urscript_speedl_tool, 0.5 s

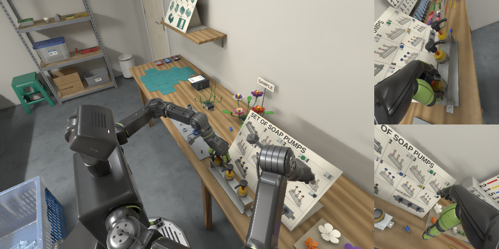R 260 580 366, 0 100 0, 89 0 45, 96, tips 15 -12 123, 21 106 124, 4 106 125, -13 107 122, -28 104 102. L 79 761 615, 0 100 -1, -83 0 56, 34, tips 15 -23 124, 24 -72 125, 6 -72 125, -9 -40 62, -21 -40 56. Base. Camera 849, -6 65 76, 100 9 0

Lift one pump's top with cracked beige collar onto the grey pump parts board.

speedl(in_tool([0.001, 0.000, -0.001, 0.00, 0.00, 0.00]), a=5) # right
rq_move(0) # right
set_thumb([0.000, 0.000, 0.000]) # right
set_index([0.000, 0.000, 0.000]) # right
set_middle([0.000, 0.000, 0.000]) # right
set_ring([0.000, 0.000, 0.000]) # right
set_little([0.000, 0.000, 0.000]) # right
speedl(in_tool([0.001, 0.001, -0.048, 0.06, 0.00, 0.00]), a=5) # left
rq_move(205) # left
set_thumb([0.002, -0.009, -0.006]) # left
set_index([-0.001, 0.006, -0.001]) # left
set_middle([0.000, 0.003, -0.002]) # left
set_ring([0.000, -0.002, -0.007]) # left
set_little([-0.001, -0.002, -0.007]) # left
set_base([0.000, 0.000, 0.000])
